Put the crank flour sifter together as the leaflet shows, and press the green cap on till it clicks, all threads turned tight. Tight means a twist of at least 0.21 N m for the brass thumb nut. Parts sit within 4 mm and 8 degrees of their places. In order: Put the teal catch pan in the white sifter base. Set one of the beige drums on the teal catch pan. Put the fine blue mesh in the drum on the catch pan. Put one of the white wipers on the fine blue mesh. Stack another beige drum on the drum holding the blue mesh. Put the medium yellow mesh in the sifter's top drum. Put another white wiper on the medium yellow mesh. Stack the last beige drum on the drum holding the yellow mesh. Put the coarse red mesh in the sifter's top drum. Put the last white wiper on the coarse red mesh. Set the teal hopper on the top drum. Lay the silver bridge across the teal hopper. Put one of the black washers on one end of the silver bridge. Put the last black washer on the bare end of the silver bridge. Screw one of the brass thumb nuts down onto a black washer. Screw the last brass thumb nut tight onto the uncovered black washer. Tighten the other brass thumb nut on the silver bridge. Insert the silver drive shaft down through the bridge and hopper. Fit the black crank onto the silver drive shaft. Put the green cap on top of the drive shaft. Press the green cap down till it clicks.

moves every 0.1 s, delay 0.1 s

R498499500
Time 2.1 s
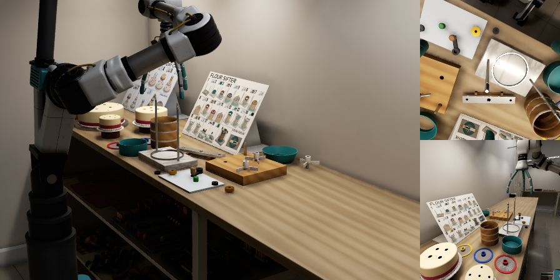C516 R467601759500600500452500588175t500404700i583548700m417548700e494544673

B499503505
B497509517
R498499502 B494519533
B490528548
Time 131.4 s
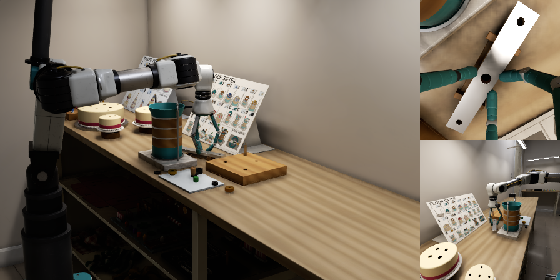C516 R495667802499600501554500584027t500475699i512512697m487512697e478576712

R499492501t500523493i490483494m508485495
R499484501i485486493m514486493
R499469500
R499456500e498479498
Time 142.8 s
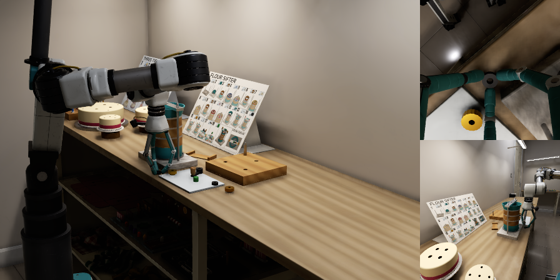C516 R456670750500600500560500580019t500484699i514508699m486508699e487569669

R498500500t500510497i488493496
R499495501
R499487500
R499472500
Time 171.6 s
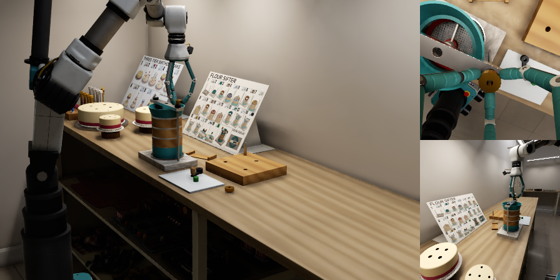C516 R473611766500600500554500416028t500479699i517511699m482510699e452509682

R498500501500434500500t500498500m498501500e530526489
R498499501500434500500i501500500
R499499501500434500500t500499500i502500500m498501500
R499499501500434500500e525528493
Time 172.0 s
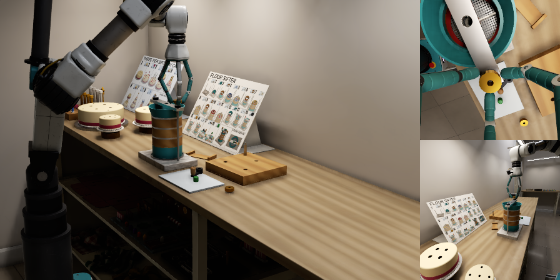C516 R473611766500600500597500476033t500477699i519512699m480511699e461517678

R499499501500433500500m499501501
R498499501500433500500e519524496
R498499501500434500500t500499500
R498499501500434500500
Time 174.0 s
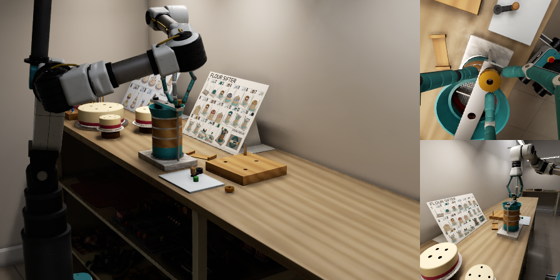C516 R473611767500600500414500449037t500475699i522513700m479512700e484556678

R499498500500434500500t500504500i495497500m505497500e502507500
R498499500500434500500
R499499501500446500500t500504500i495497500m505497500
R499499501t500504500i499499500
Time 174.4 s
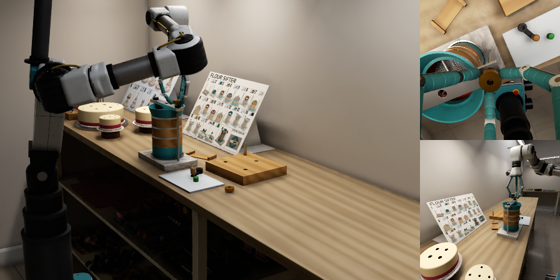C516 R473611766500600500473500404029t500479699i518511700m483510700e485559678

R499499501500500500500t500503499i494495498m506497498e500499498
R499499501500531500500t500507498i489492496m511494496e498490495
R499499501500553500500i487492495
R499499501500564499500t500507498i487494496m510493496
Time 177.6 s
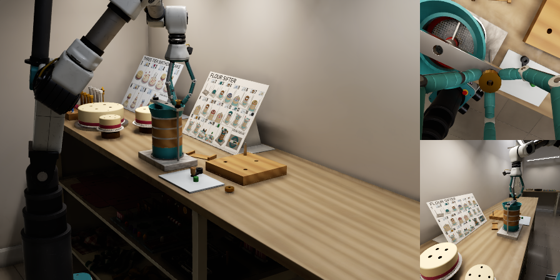C516 R473612766499600500542500409025t500481699i516510699m484509699e452510682

hold
hold
R499498501500501500500t500507498i488494496m511493496
Rt500508497i487493495m513492495
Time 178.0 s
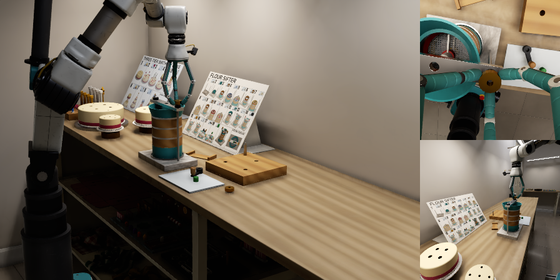C516 R473612766500600500522500402025t500481699i516510699m484509699e448507684

Rt500506498i490495496m511494496
R499497501t500502500i497498499m504498499
R499497501500496500500t500499500i501500500m500501500
R499497501500478500500t500498500i501501500m499501500e510507495
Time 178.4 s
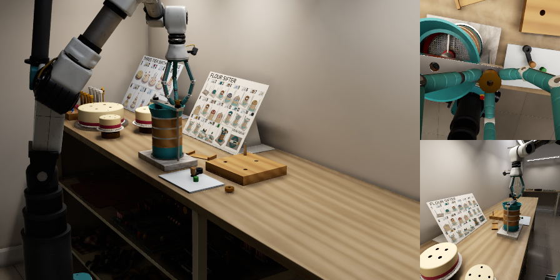C516 R473612766500600500522500402026t500481699i517511699m483509700e449507684

R499498501500457500500t500498500i502501500m499501500
R498499500500441500500t500497500i502501500m499501499e528521486
R499500500500434500500i503501500m498501499
R499500500500432500500t500499500e530526487
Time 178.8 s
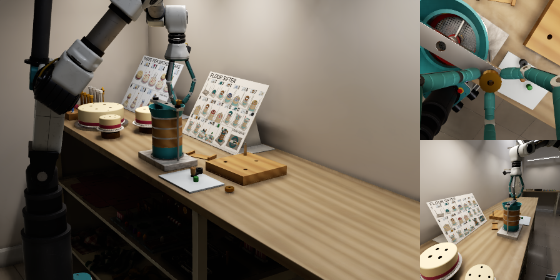C516 R473611767500600500566500425031t500478699i519512700m481511699e454511681

R498500501500432500500t500499500i502501500m498501500
R498500501500433500500t500499501i501500500m498501501
R498499501500433500500i501500500e525527492
R499499501500432500500t500499500
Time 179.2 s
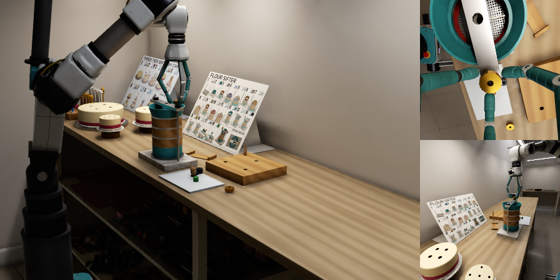C516 R473611767500600500600500494036t500476699i521513700m479512700e464520677

R499499501500432500500t500499500e520525495
R498499501500432500500
R499499501500433500500
R498499500500432499500e517526498
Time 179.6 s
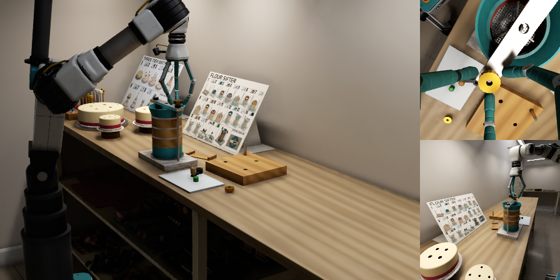C516 R473611767500600500574500567037t500475699i521513700m478512700e471529675

R499500500500432499500
R499499500500432499500e514524500
R498499501499432500500
R498499501499432500500e512524502
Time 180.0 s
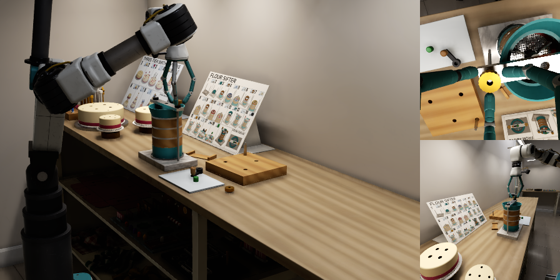C516 R473611766500600501503499600037t500475699i521513700m478512700e476537675

R498500501500432500500
R498500501500433500500e510522501
R499499501500433500500
R498499501500432499500
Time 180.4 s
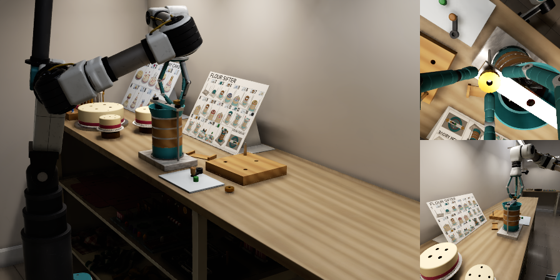C516 R473611766500600500431499572037t500475699i521513700m478512700e480545675

R498499501500432499500e509521503
R499499501500432500500
R499499501500432500500e506519504
R498499501499432500500
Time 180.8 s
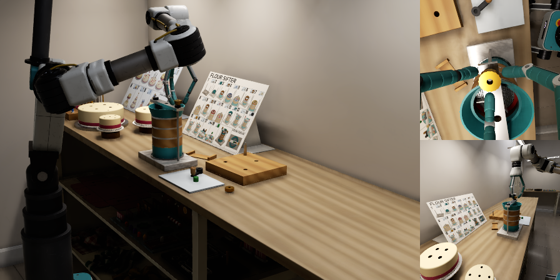C516 R473611767500600500400500501037t500475699i521513700m478512700e483552676

R499499501500432499500e503509500
R499499501500432499500e501503500
R499499500500432499500t500503500i498498500m503499500
R498499500500432500500t500505500i496497500m505498500e503511502
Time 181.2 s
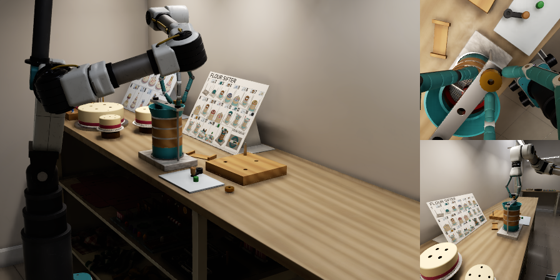C516 R473611767500600500429500429037t500475699i521513700m478512700e484556678

R498499501500436500500t500505500i496497500m505497500
R498499501500456500500t500505500i496498500m504498500
R499499501500483500500t500503499i495497498m505497498
R499499501500517500500t500507497i490493496m510495496
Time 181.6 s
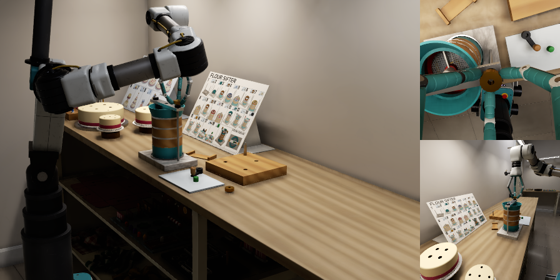C516 R473611767500600500487500401027t500481700i518511700m483509700e485560679

R499499501500543500500i490492496m510495496e497488496
R499499501500559500500i490493497
R499499500500566500500i489495497m508493497
R499499500500568500500e495482494
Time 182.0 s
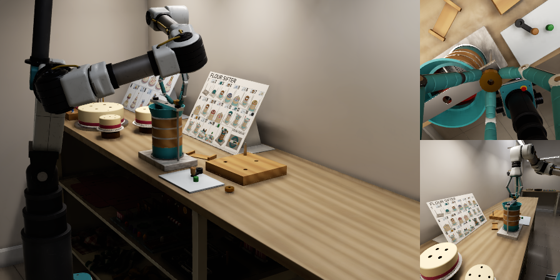C516 R473611767500600500444500417025t500482698i518509699m485510699e484557678

R499499500500568500500
R498498501500568500500e493479497
R498498501500568500500
R498498501500568500500e492479497
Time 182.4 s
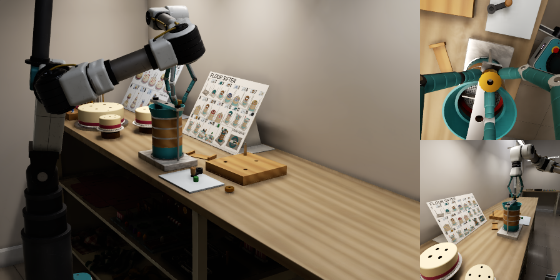C516 R473611767500600500402500483025t500481698i517509699m484509699e482551676

R498499500500568500500
R498498500500568500500e490478497
R498499500500568500500
R498498501500568500500e489478498
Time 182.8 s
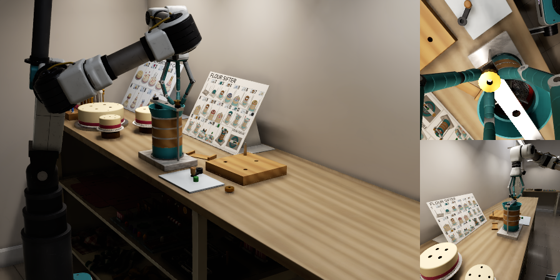C516 R473611767500600500419500558025t500481698i516509699m484508699e479544675

R498498501500567500500t500509498i490495496m510494496
R498498501500567500500t500507498i491496497m509495497e487477500
R498499501500568500500t500509497i490495496m510494496
R498498501500568500500t500510497i489494496m512493496e484475500
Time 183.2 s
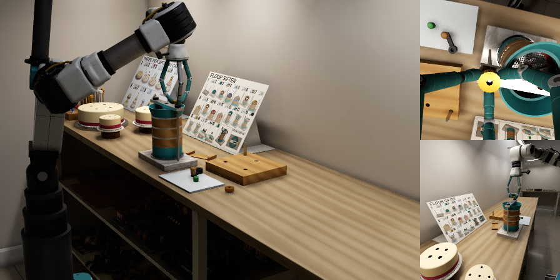C516 R473611767500600500484500599025t500481699i516509699m484508699e475536675

R498498501500568500500t500508498i490495496m511494496
R498498501500568500500t500510497i489494496m512493495e482475502
R498498501500568500500t500508498i491495497m511494496
R498498501501568500500t500509497i489493496m513493495e480475504
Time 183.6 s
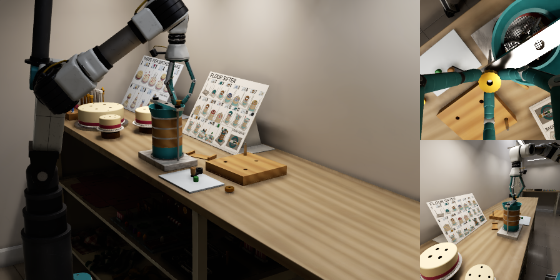C516 R473611766500600500560500580024t500481698i516510699m483508699e470527676

R498498501501568500500t500510497i487492495m514492495
R498498501500568500500e476474507
R499498501500568500500
R499497501500568500500
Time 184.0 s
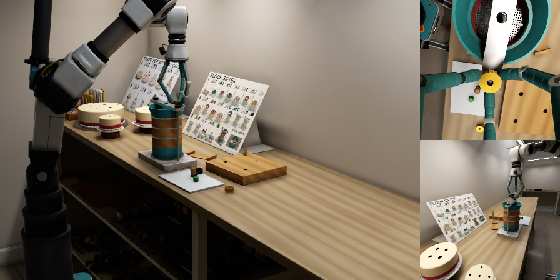C516 R473612766499600500599501513024t500482698i516510699m484509699e462519678

R499497501500567499500t500508498i490493496m512493496e483485506
R499497501500567499500t500509498i488492496m513492495e492493503
R499498501500567500500t500506499i492495497m509494497
R499498501500568500500t500507498i491495497m510493496
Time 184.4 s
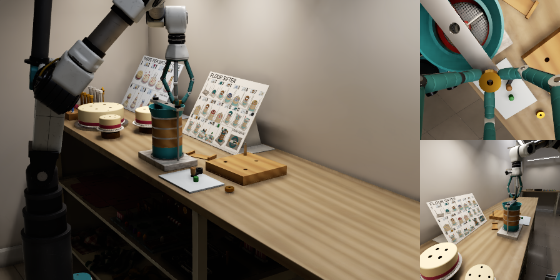C516 R473611766500600500579500439024t500481699i516509699m484508699e456512680

R499498501500565500500t500508497i489494496m511493496
R499497501500546499500t500507498i491495497m510494497
R499498501500525499500m509494497
hold
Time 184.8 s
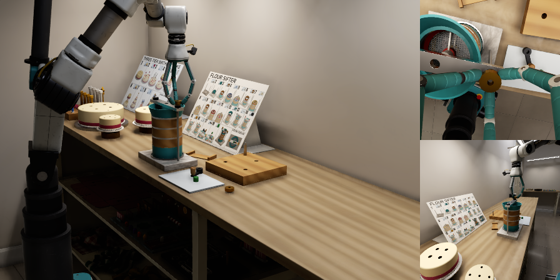C516 R473611766500600500524500403025t500481698i516510699m484509699e449508684

R499498501
R499498501500500500500
hold
Rt500503499i496497498m505497498
R499499501t500499500i500499500m501500500
R499499501500488500500i501500500m499500500
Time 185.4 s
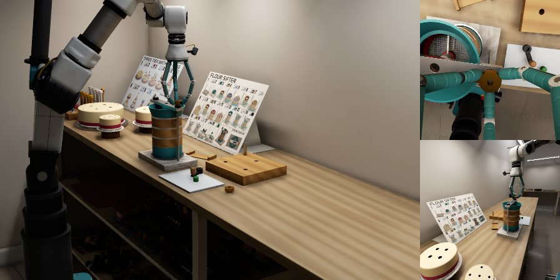C516 R473611766500600500520500402025t500481699i517510699m483509699e448507684

R499499501500468500500t500498500i501501500m499501500e516512492
R498500501500449500500t500498500i502501500m498501500
R498500500500438500500t500497500i502501500e529523487
R498499501500435500500t500499500i502501500m499501500
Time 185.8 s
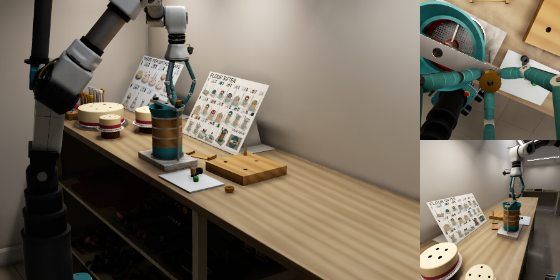C516 R473611767500600500555500417031t500478699i519511699m480510700e452510682

R499499500500434500500t500499500i502501500m498502500
R498499501500434500500t500499501e528527490
R499500500500434500500t500498501
R498499501500434500500e523526494
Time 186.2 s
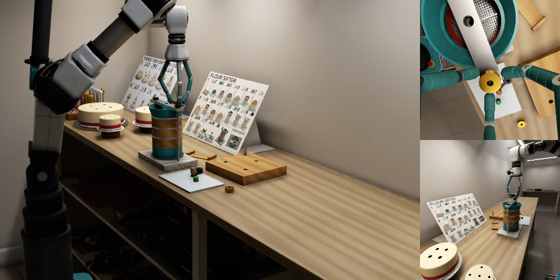C516 R473611767500600500598500479035t500477699i521512699m479512700e462519678

R498499501500434499500
R499499501500434499500e520526496
R499499501500434500500
R498500501499433500500e517525498
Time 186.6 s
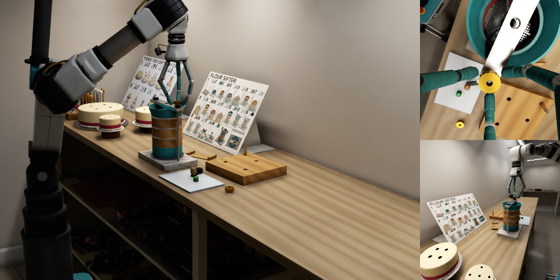C516 R473611767500600501584500554036t500476700i521512699m478512700e470527675

R498500501499433500500
R498499500500434500500
R499499500500434500500e513523499
R499499500500434500500
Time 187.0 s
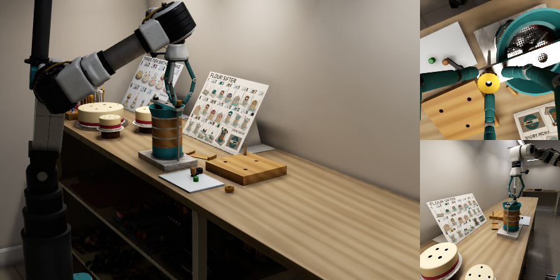C516 R473611767500600500522500598036t500476700i521512699m478512700e475536675

R499499501500434499500
R498499501500434499500e511523502
R498499501500434499500
R498499501499434500500e509521504
